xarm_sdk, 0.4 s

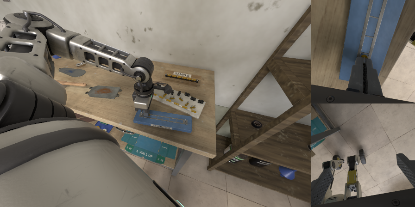R 373 -279 235, 0 0 -100, 0 -100 0, 110. L 308 265 44, 0 0 -100, -89 -45 0, 3. Base. Head 39 48. Camera 102 49 429, 53 42 -74, 62 -78 0
right.set_servo_cartesian([372.8, -279.3, 235.3, 180.0, 0.0, 0.0])
right.set_gripper_position(850)
left.set_servo_cartesian([308.2, 264.9, 44.1, 179.9, 0.0, -63.1])
left.set_gripper_position(26)
base.move(0.0, 0.0, 0.0)
head.move(38.6, 47.7)

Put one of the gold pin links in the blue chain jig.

right.set_servo_cartesian([372.6, -279.3, 235.4, 180.0, 0.0, -0.1])
left.set_servo_cartesian([308.1, 265.1, 41.7, 179.9, 0.0, -63.0])
left.set_gripper_position(0)
base.move(-0.3, 0.0, 0.0)
